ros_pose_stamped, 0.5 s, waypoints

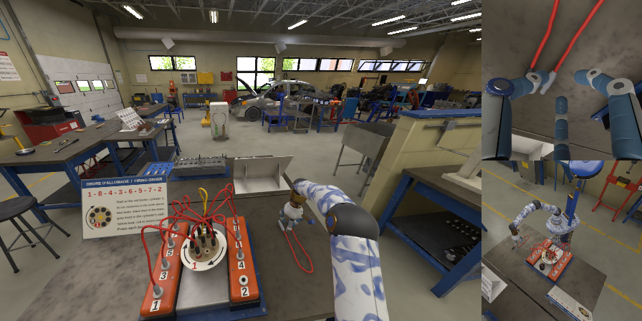R 643 81 94, 6 7 -100, -40 91 4, 38, tips 0 -27 147, 23 14 147, -24 13 147. Base. Camera 29 174 752, 86 22 -46, 25 -97 0
pose: {position: {x: 0.6434, y: 0.0808, z: 0.0935}, orientation: {x: -0.205, y: 0.978, z: 0.028, w: 0.039}}
gripper: {position: 0.0380}
thumb: {thumb_x: 0.0000, thumb_y: -0.0271, thumb_z: 0.1467}
index: {index_x: 0.0233, index_y: 0.0135, index_z: 0.1469}
middle: {middle_x: -0.0235, middle_y: 0.0133, middle_z: 0.1466}
base: {forward: 0.0000, left: 0.0000, turn_left: 0.000}

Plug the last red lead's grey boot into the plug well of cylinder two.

pose: {position: {x: 0.6878, y: 0.1048, z: 0.0697}, orientation: {x: -0.218, y: 0.975, z: 0.021, w: 0.029}}
gripper: {position: 0.0384}
thumb: {thumb_x: 0.0000, thumb_y: -0.0272, thumb_z: 0.1467}
index: {index_x: 0.0228, index_y: 0.0131, index_z: 0.1469}
middle: {middle_x: -0.0233, middle_y: 0.0128, middle_z: 0.1465}
